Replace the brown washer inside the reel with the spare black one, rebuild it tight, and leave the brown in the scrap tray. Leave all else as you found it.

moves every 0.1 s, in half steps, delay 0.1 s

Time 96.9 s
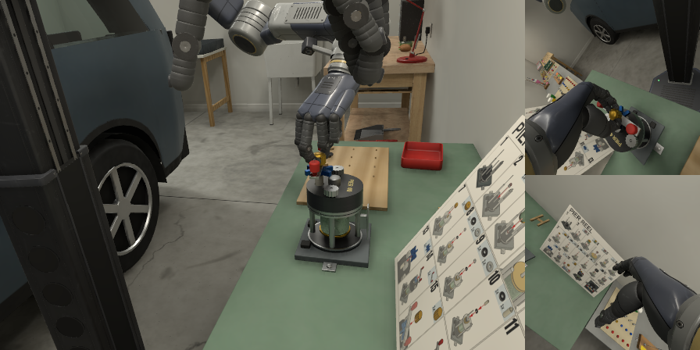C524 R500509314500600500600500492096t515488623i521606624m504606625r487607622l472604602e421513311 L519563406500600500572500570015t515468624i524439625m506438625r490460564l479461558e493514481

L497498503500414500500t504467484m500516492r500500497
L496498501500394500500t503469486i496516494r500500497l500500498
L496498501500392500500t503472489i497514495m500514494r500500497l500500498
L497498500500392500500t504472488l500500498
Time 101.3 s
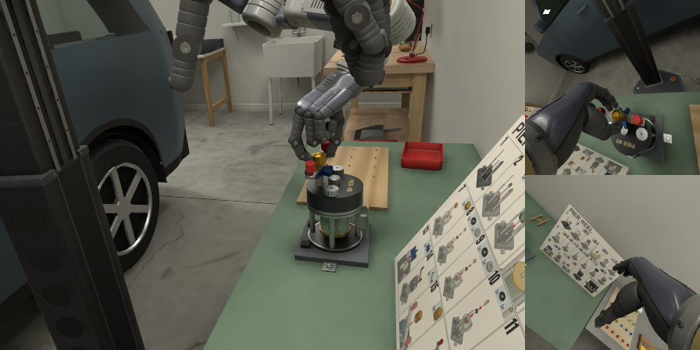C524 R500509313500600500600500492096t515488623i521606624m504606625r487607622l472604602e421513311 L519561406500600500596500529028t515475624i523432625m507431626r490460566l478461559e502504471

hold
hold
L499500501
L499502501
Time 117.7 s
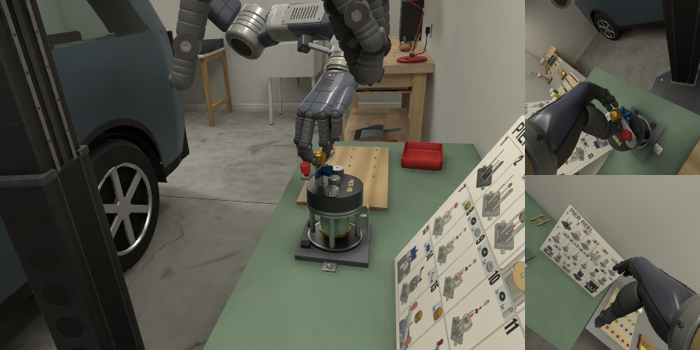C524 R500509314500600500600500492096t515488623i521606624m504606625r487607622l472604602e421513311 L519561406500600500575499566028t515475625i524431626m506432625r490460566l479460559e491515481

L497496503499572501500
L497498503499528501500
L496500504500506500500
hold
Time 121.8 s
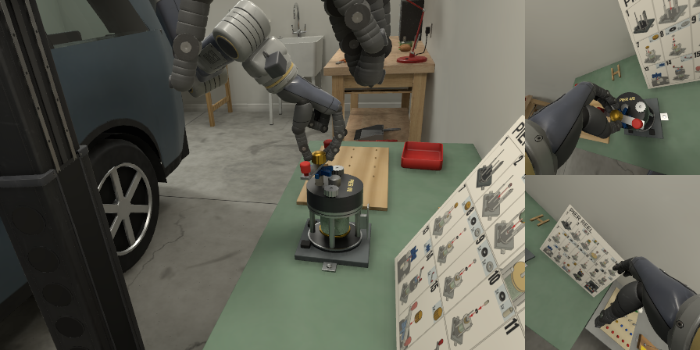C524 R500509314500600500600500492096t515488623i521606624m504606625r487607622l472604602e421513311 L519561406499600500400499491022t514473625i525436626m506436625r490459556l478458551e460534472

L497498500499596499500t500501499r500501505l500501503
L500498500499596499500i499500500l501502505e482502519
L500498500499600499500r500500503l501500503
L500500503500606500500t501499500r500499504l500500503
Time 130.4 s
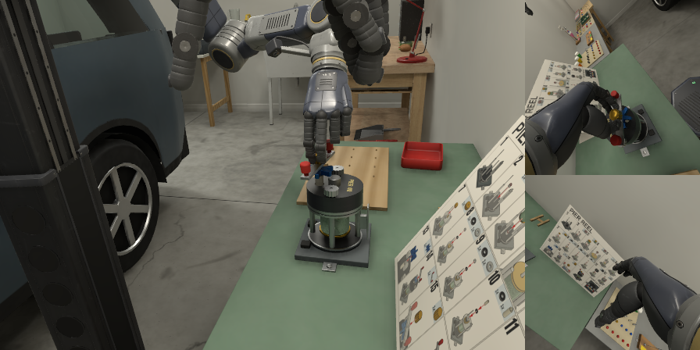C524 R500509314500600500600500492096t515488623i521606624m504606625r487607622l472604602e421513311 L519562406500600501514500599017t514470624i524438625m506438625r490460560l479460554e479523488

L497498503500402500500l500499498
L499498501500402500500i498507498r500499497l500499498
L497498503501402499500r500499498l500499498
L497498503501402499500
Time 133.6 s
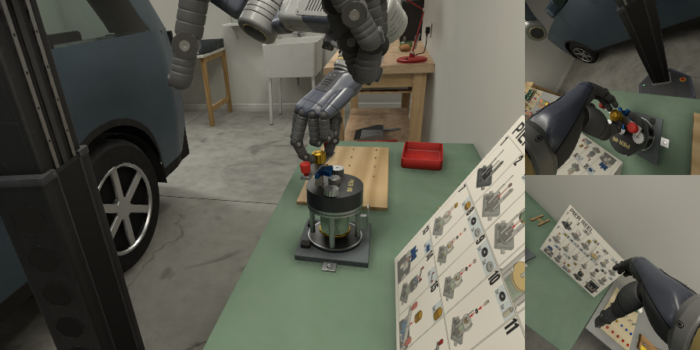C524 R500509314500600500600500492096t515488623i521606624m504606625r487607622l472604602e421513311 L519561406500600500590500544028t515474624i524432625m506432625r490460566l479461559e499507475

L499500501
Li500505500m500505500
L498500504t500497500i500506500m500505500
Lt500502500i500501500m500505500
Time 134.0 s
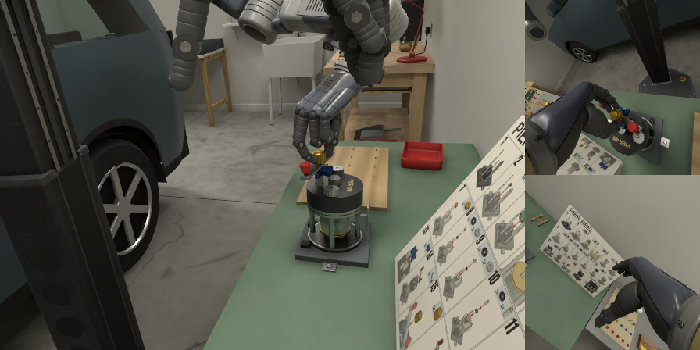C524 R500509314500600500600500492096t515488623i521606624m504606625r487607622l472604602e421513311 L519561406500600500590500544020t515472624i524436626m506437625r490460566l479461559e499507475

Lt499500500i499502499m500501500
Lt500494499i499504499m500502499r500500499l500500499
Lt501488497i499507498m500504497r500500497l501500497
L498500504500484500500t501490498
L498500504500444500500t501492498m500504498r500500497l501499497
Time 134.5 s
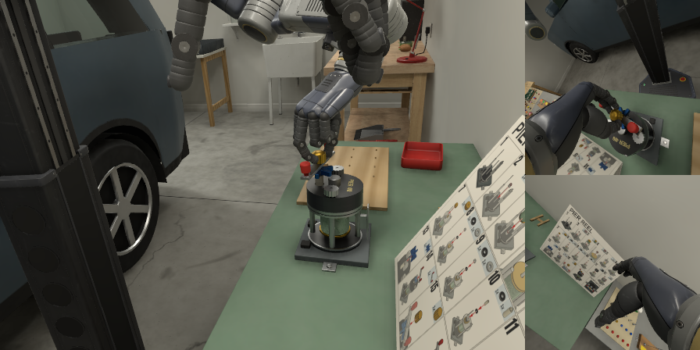C524 R500509314500600500600500492096t515488623i521606624m504606625r487607622l472604602e421513311 L519561406500600500590500544018t515471624i524437626m506439625r490460565l479461558e499507475

L497500503500408500500t501492498r500500497l501499497
L497500503499394499500t502490497i498507498m500505498
L498500504499394499500t503489497m500506498r500500497l500500498e413558549
L497500503500394500500t504488497i498508498r500500497l500500498
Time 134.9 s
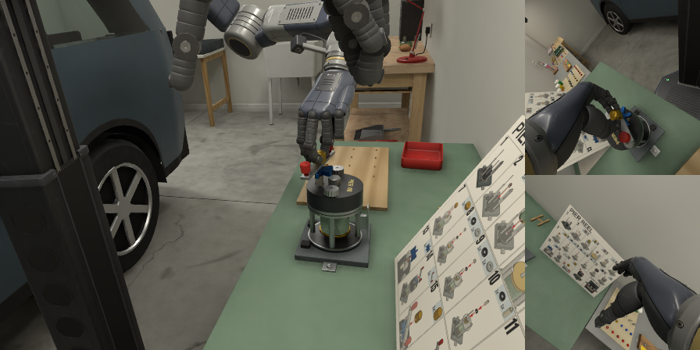C524 R500509314500600500600500492096t515488623i521606624m504606625r487607622l472604602e421513311 L519561406500600500550500586017t514470624i524438625m506438625r491460561l480460555e487518486

L497500503500394500500l500500498
L497500503500394500500r499499498l500499498
L496500501501394499500t502488497i499509497r499499498
L496500501501394499500
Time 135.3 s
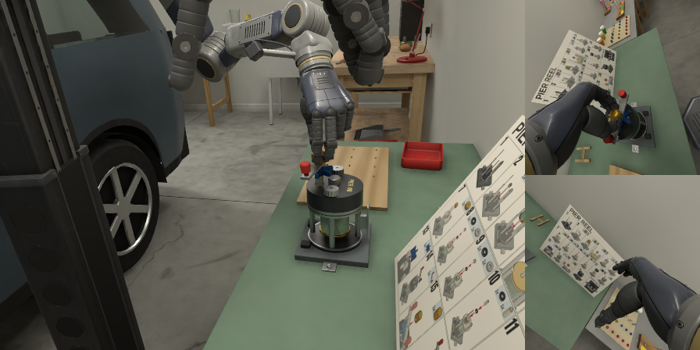C524 R500509314500600500600500492096t515488623i521606624m504606625r487607622l472604602e421513311 L519561406499600500473500596017t515470624i524438626m506439625r490460558l479460552e465529488

L496500501501396499500
L497500503501400499500r500499499l500499499
L499500501501412499500
L499500501500446500500
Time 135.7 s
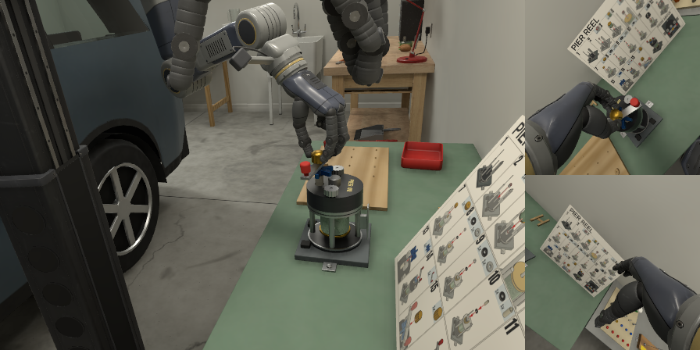C524 R500509314500600500600500492096t515488623i521606624m504606625r487607622l472604602e421513311 L519561406500600500413500550017t515470624i524438626m506439625r490459557l479459551e451535479

hold
L497500503501498499500i498508497r500498499
hold
hold
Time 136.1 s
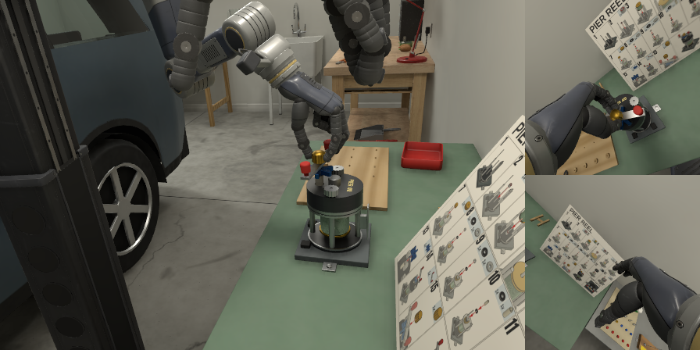C524 R500509314500600500600500492096t515488623i521606624m504606625r487607622l472604602e421513311 L519561406500600500404500528017t515470624i524438625m506440625r490458556l478458551e454535477

hold
L499500501500498500500
L497498503500486500500
L497496503500476500500
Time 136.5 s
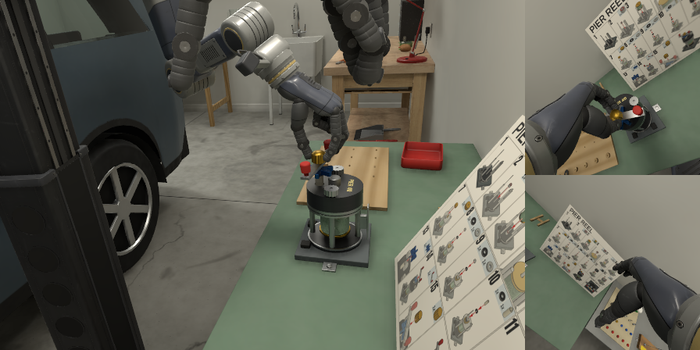C524 R500509314500600500600500492096t515488623i521606624m504606625r487607622l472604602e421513311 L519561406500600500403500526017t515470624i524438625m506440625r490457556l478458551e454535477

L499494501500472500500
L499490501500474500500m499504499
L497482503500484500500
L497472503e527494500
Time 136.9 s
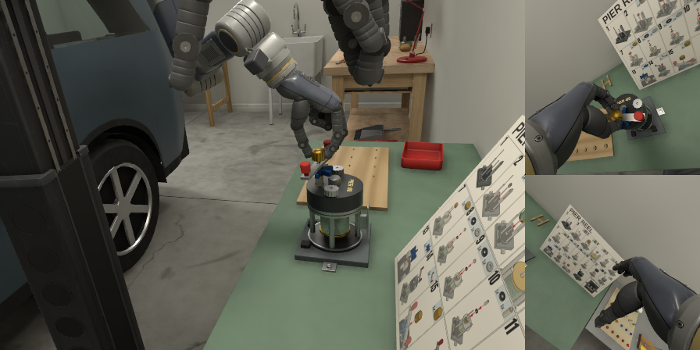C524 R500509314500600500600500492096t515488623i521606624m504606625r487607622l472604602e421513311 L519560406500600501400500507017t515470624i524438625m506439625r490457556l478458551e459534476

L497458503e531490502
L500452506e530490500
L510454526500504500500e514496506
L519464550500508500500e492502518
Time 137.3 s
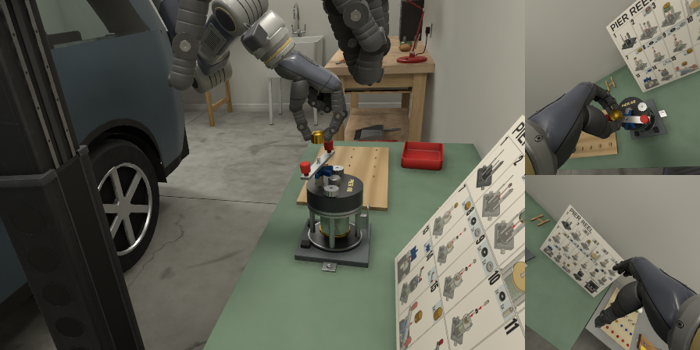C524 R500509314500600500600500492096t515488623i521606624m504606625r487607622l472604602e421513311 L519551407500600501400500507017t515470624i524438625m505440625r490457556l478458551e464532475

L529484574499510501500
L534508588499510501500
L532524595500510500500
L526530595501512499500
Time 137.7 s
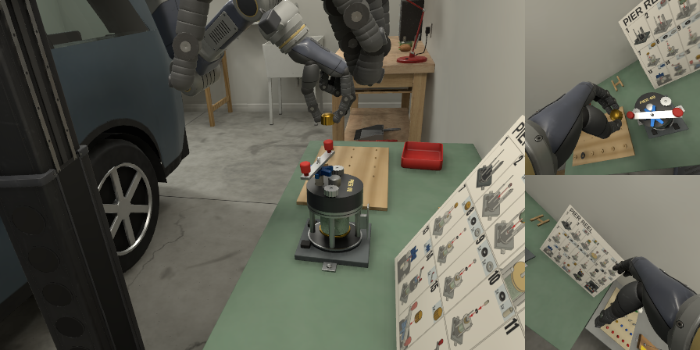C524 R500509314500600500600500492096t515488623i521606624m504606625r487607622l472604602e421513311 L526550423499600500401499514017t515470624i524438625m505440625r490457556l478458551e457534480

L522536593501514499500t501487496
L517540593501514499500
L511544593500512500500
L504546591500512500500
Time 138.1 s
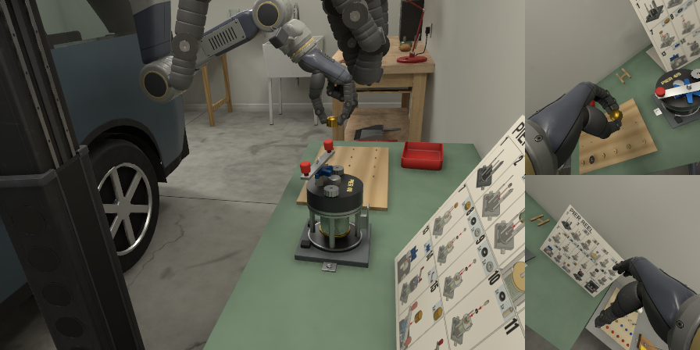C524 R500509314500600500600500492096t515488623i521606624m504606625r487607622l472604602e421513311 L531558443499600500403499523016t515470624i524438625m505439625r490457556l478458551e440536475

L498550591501514499500
L494552589501514499500
L490556587501514499500
L487560584501512499500
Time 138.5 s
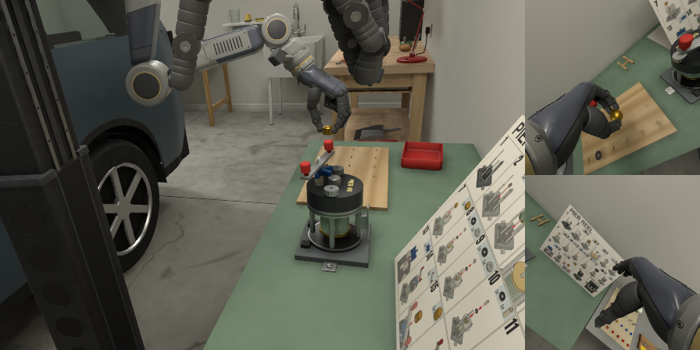C524 R500509314500600500600500492096t515488623i521606624m504606625r487607622l472604602e421513311 L531569462500600500405500533016t515470624i524438625m505439625r490457556l478458551e433536467

L485564581500512500500
L484566574500512500500
L485570567501512499500
L487574557501512499500
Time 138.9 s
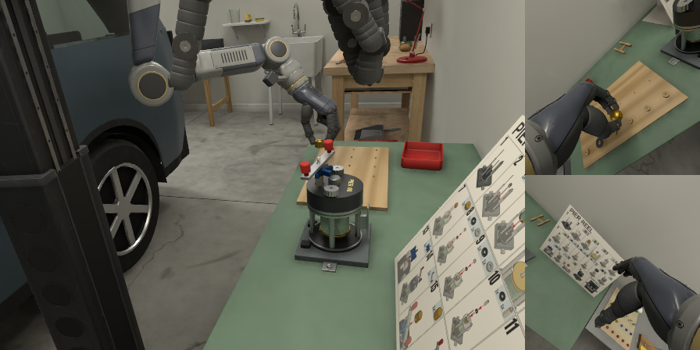C524 R500509314500600500600500492096t515488623i521606624m504606625r487607622l472604602e421513311 L528584479500600500409500541016t515470624i524438625m505439625r490457556l478458551e434536465

L490570539500510500500
L493562522500506500500
L495546510
L497530503
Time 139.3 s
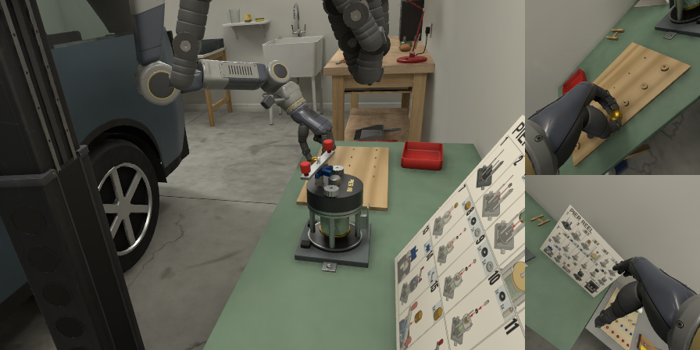C524 R500509314500600500600500492096t515488623i521606624m504606625r487607622l472604602e421513311 L527599486500600500411500546016t515470624i524438625m505439625r490457556l478458551e436536469

L497514500
L499504499
hold
Lt500488496
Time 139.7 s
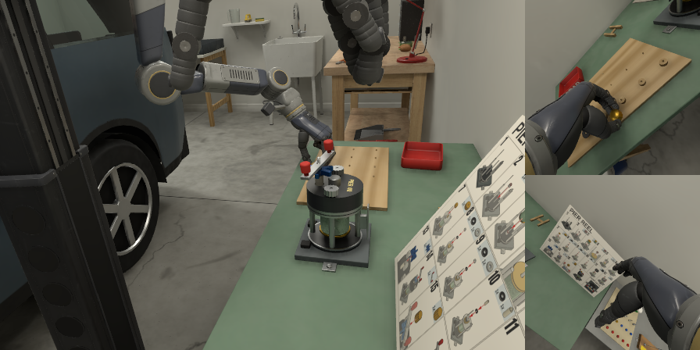C524 R500509314500600500600500492096t515488623i521606624m504606625r487607622l472604602e421513311 L527601486500600500411500546016t515470624i524438625m505439625r490457556l478458551e437536469

Lt500491498i499506499m500503499
Lt500497499i500502499m500501499
Lt501501500i500499500m500499500
Lt501502500i500498500m500498500
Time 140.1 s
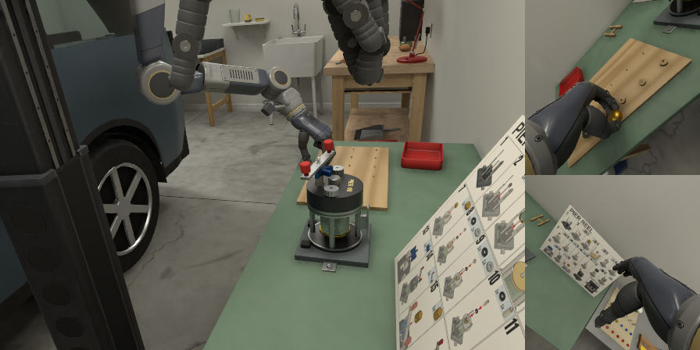C524 R500509314500600500600500492096t515488623i521606624m504606625r487607622l472604602e421513311 L527601486500600500411500546018t514471624i524438625m505439625r490457556l478458551e437536469

L499496501t501503500i500497500m500497500
L499478501t500503500i500496500m500496500
L497454500500502500500m500496500
L498430489500510500500t500501500m500496500r500501502l500501501
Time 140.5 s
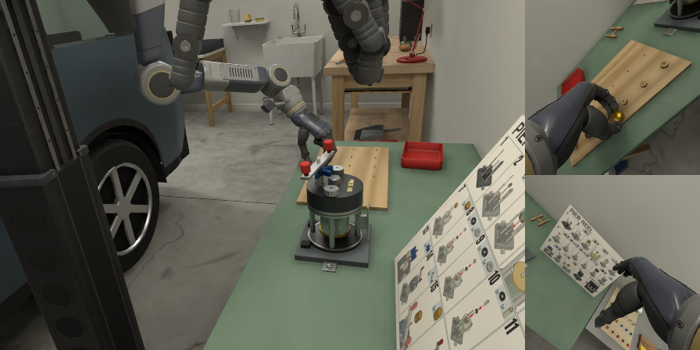C524 R500509314500600500600500492096t515488623i521606624m504606625r487607622l472604602e421513311 L527598486500600500411500546025t515474624i524434625m505435625r490457556l478458551e437536469

L497412473500518500500i500499500r500502506l500502505
L497406455500524500500i500499500m501498500r500502504l500502504
L497412438500526500500r500502507l501501506
L498420426499524499500
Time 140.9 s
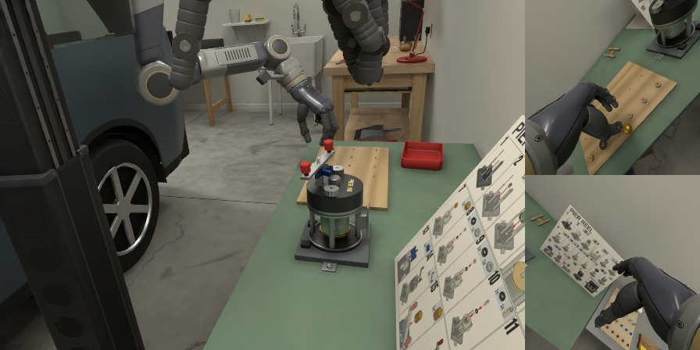C524 R500509314500600500600500492096t515488623i521606624m504606625r487607622l472604602e421513311 L526579478501600500419500558028t515475624i524432625m506432625r490459560l478460555e436536469

L497426419497522500500r500501505l501500504
L497432413497516500500l500500502
L496436409497510500500r500500501
L496442406499502499500
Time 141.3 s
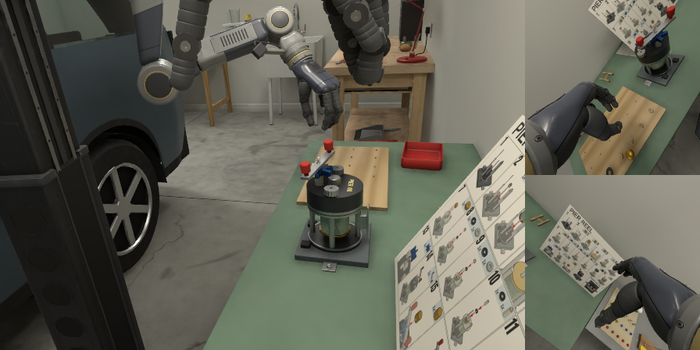C524 R500509314500600500600500492096t515488623i521606624m504606625r487607622l472604602e421513311 L526564460501600499428501569028t515475624i524432625m506432625r490460566l479461559e437536471

L496446404499496499500
L496452401497490500500e521498527
L497458398497484500500
L498470399499480499500
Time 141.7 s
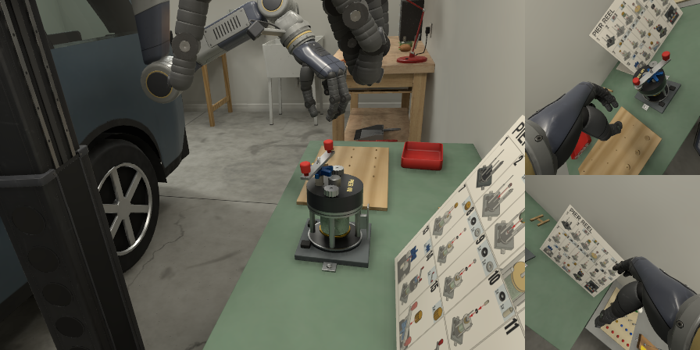C524 R500509314500600500600500492096t515488623i521606624m504606625r487607622l472604602e421513311 L526553438501600499425502566028t515475624i524432625m506432625r490460566l479461559e440536475

L498480399499480499500
L497506419497482500500
L497526443497488500500
L496532471499494499500
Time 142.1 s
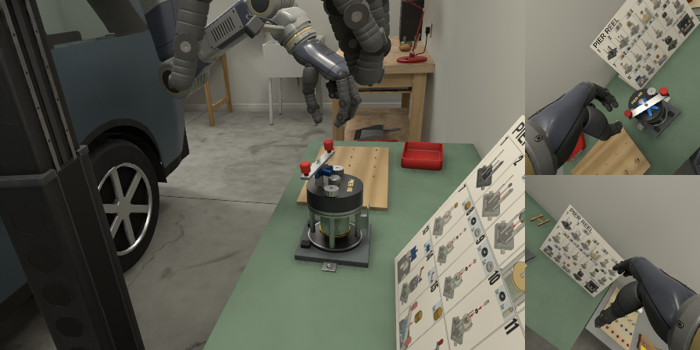C524 R500509314500600500600500492096t515488623i521606624m504606625r487607622l472604602e421513311 L526551418502600499417502556028t515475624i524432625m506432625r490460566l479461559e450535479

L496526493
L497516503
hold
hold
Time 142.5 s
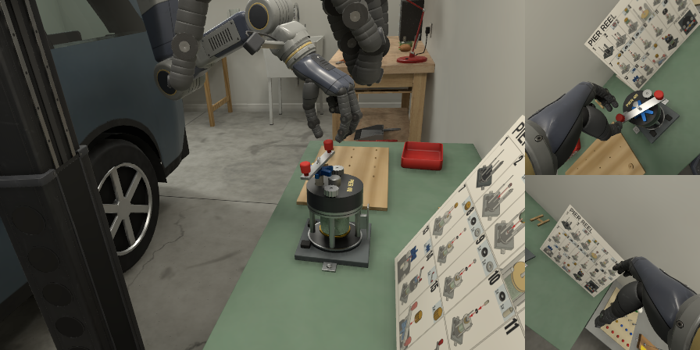C524 R500509314500600500600500492096t515488623i521606624m504606625r487607622l472604602e421513311 L525556416503600499416503554028t515475624i524432625m506432625r490460566l479461559e448536478

hold
hold
L497498503
hold
L498498504
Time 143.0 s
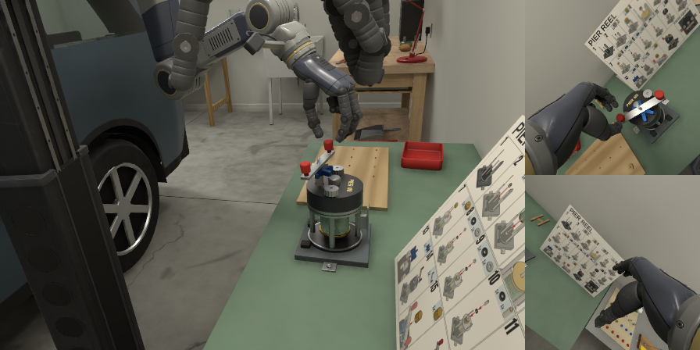C524 R500509314500600500600500492096t515488623i521606624m504606625r487607622l472604602e421513311 L525556416503600499416503554028t515475624i524432625m506432625r490460566l479461559e448536478

L498498504
hold
hold
L499506501
L496514501
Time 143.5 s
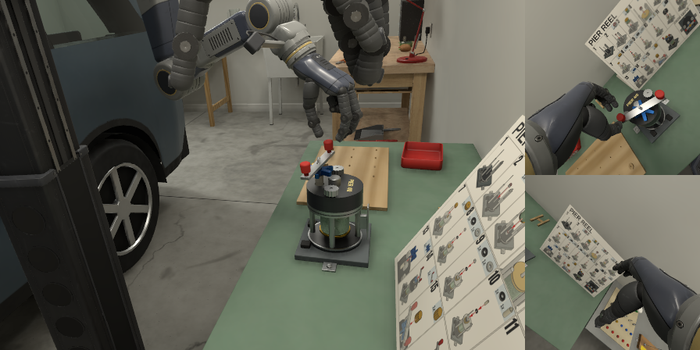C524 R500509314500600500600500492096t515488623i521606624m504606625r487607622l472604602e421513311 L526556416503600499416503554028t515475624i524432625m506432625r490460566l479461559e447536478

L496522501
L497524503
L498520504
L499514501
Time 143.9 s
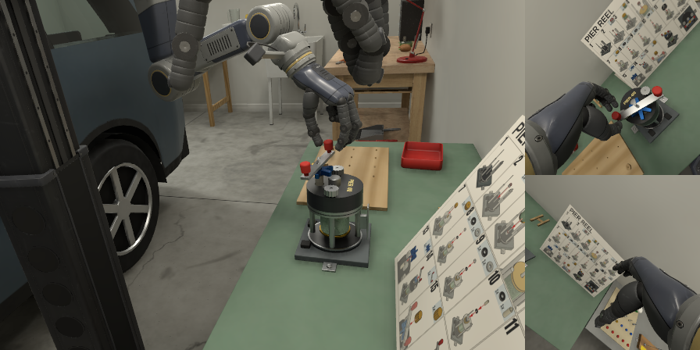C524 R500509314500600500600500492096t515488623i521606624m504606625r487607622l472604602e421513311 L525561416503600499416503554028t515475624i524432625m506432625r490460566l479461559e444536476

L499508501
hold
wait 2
Lt500496500i500505500m500505500
hold
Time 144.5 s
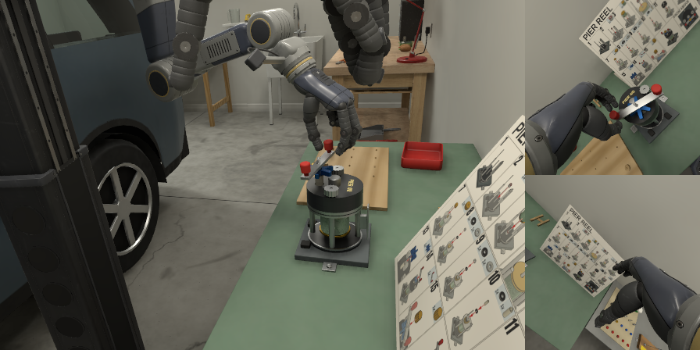C524 R500509314500600500600500492096t515488623i521606624m504606625r487607622l472604602e421513311 L525562416503600499416503554028t515475624i524432625m506432625r490460566l479461559e443536476

Li500505500m500505500
Lt500497500i500506500m500505500
Lt500497500i500505500m500505500
Li500506500m500505500
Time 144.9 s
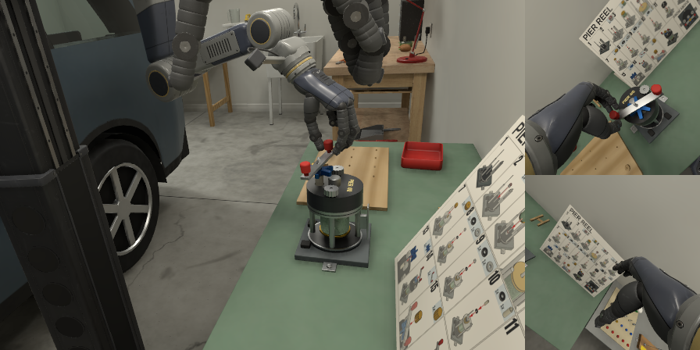C524 R500509314500600500600500492096t515488623i521606624m504606625r487607622l472604602e421513311 L525562416503600499416503554018t515471624i524438626m506438625r490460566l479461559e443536476

Lt500497501i500506500m500505500
Lt500496500i500506500m500505500
Lt500501500i499501499m500505500
Lt500495499i499504499m500502499
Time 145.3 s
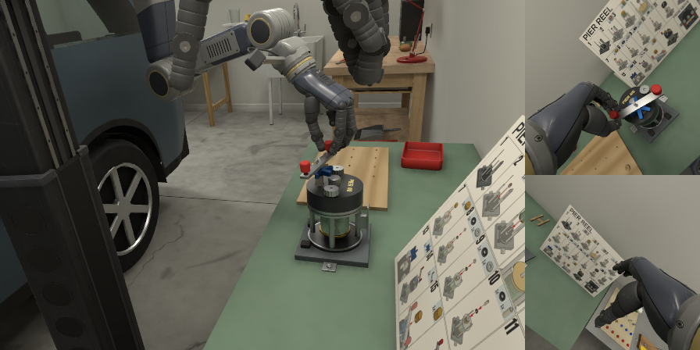C524 R500509314500600500600500492096t515488623i521606624m504606625r487607622l472604602e421513311 L525562416503600499416503554011t515469625i524444626m507443626r490460566l479461559e443536476

Lt501487496i498506497m499504497r500499498l500500499
Lt502480494i498509497m499506496r500500497l501500497
Lt502485495i498507497m499505497
Lt502486496i498508497r500500497
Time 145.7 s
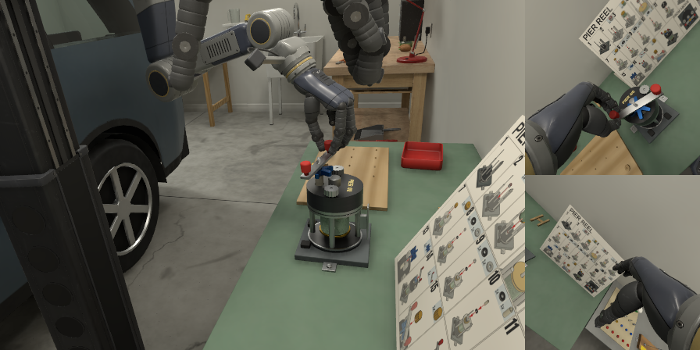C524 R500509314500600500600500492096t515488623i521606624m504606625r487607622l472604602e421513311 L525562416503600499416503554008t515468624i524445626m506445625r490460564l479461558e443536476

Lr500500497l500500498
Lt502486496i498509497m500506498l500500498
Lr500500497l500500498
L497494503t502485495m500506497l500499498
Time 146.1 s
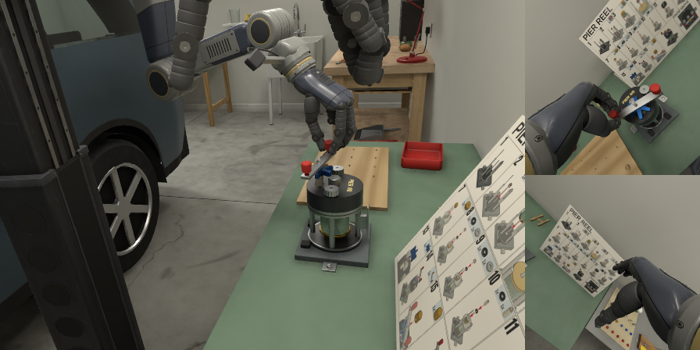C524 R500509314500600500600500492096t515488623i521606624m504606625r487607622l472604602e421513311 L525562416503600499416503554008t515467624i524444626m506445625r491460561l479460555e443536476

L497484503i498510496r500499497l500499498
L499472501l500499498
L500462503t501484495l500499498
L498456504m500506497r499499499
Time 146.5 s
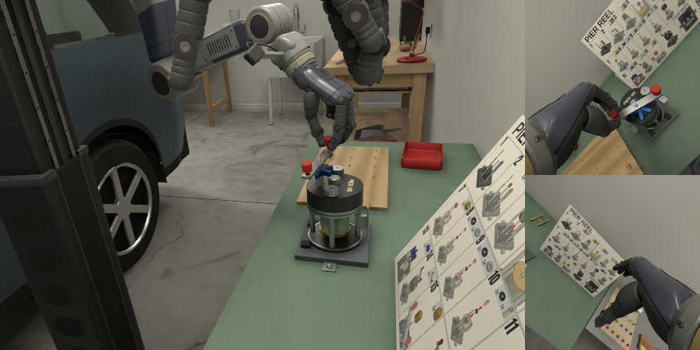C524 R500509314500600500600500492096t515488623i521606624m504606625r487607622l472604602e421513311 L525559416503600499416503554008t515467624i524444626m506445625r491459558l479459553e445536477

L497452503t502483494i498510496r499499499l500499499
L502452514t502482494i498511496m500507497e540492518
L515454538499496501500r500499499
L527470562499494501500r500498499
